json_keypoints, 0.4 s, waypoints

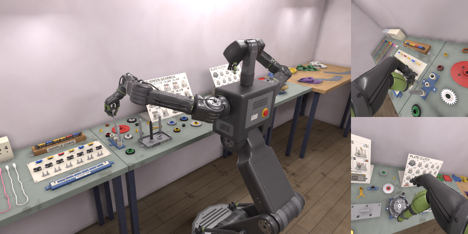R 457 -431 323, 9 15 -98, 86 -51 0, 96, tips 15 -12 123, 21 106 124, 4 106 125, -13 107 122, -28 104 102. L 568 455 196, 1 0 -100, -44 -90 0, 0, tips 16 -40 124, 24 -50 125, 6 -57 125, -10 -41 57, -22 -41 52. Base. Camera -664 983 769, 71 -57 -42, -62 -78 -1
{"right": {"points": [445.3, -449.1, 441.2, 406.6, -401.5, 322.9, 506.6, -460.4, 323.4], "thumb": [15.0, -12.0, 123.1], "index": [21.1, 105.6, 124.2], "middle": [4.0, 106.3, 125.3], "ring": [-12.5, 106.7, 121.6], "little": [-28.1, 104.4, 102.2]}, "left": {"points": [566.8, 455.4, 316.3, 563.7, 446.1, 196.2, 572.5, 464.1, 196.3], "thumb": [15.7, -39.6, 123.8], "index": [23.5, -50.0, 124.8], "middle": [5.7, -56.8, 125.2], "ring": [-10.2, -41.1, 56.8], "little": [-21.5, -40.7, 51.7]}, "base": [0.0, 0.0, 0.000]}

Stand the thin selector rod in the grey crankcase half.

{"right": {"points": [445.2, -449.0, 441.4, 406.7, -401.3, 323.0, 506.6, -460.2, 323.6]}, "left": {"points": [567.2, 455.8, 319.9, 563.9, 446.6, 199.9, 572.7, 464.5, 199.9], "thumb": [15.4, -47.1, 121.3], "index": [23.2, -48.8, 124.4], "middle": [5.5, -51.3, 123.2], "ring": [-10.1, -43.1, 55.8], "little": [-21.1, -40.8, 51.5]}}
